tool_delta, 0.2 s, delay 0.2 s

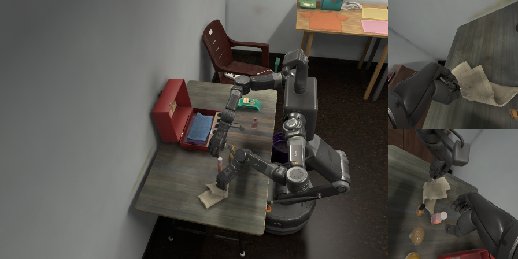R 92 1377 1189, 0 100 0, -57 0 -82, 45, tips 15 17 124, 21 77 125, 4 77 125, -12 78 122, -28 79 109. L 103 1425 1004, 0 100 0, 89 0 45, 18, tips 16 -28 125, 22 -60 126, 4 -62 126, -13 -55 121, -28 -57 109. Base. Camera 2257, -3 71 71, 100 4 0

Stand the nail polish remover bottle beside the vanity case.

R511509525499500498500t500500500i500500500m500500500r500500500l500500500 L500500501500500500485t502487497i499508498m500504498r500500500l500500500 B500500500
